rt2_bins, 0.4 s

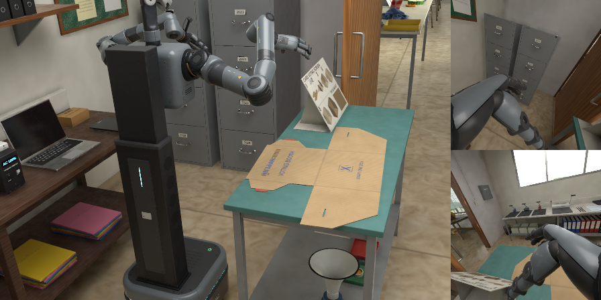R 390 -503 440, 74 -9 -66, -5 -100 7, 96, tips 17 -13 122, 29 106 123, 6 107 125, -18 107 121. L 553 23 406, 41 -64 -64, -81 -59 6, 96, tips 17 13 122, 29 -106 123, 6 -107 125, -18 -107 121. Base. Camera -1629 -1083 937, 82 39 -41, 40 -92 -7

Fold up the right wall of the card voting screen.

0 129 128 128 128 128 128 0 128 128 128 128 128 128 128 128 128 128 128 128 128 129 128 128 128 128 0 128 128 128 128 128 128 128 128 128 128 128 128 137 128 126
